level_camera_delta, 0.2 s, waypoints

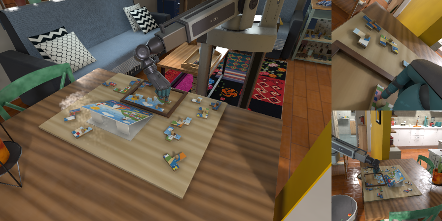R -13 553 789, 0 100 -2, 79 -1 -62, 3, tips 15 33 122, 18 68 123, 6 36 87, -9 31 78, -19 32 70. Base. Camera 596, 0 63 78, 100 0 0

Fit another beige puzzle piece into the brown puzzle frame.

R500499500500500500505t500495500i498499500m500500500r500500500l500500500 B501500500
